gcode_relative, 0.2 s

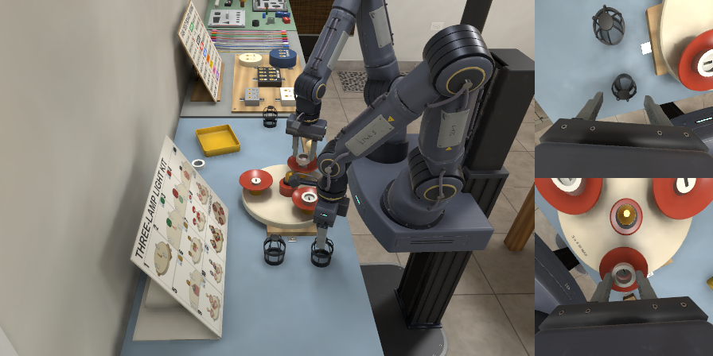R 317 -101 116, 0 0 -100, 92 -40 0, 42. L 303 222 104, 0 0 -100, -38 -92 0, 74. Base. Camera 504 967 854, -6 -79 -61, -100 5 2

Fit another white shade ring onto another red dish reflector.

T1 G91 G1 X-0.3 Y1.3 Z-1.2 A0.0 B0.0 C21.0 S30.7
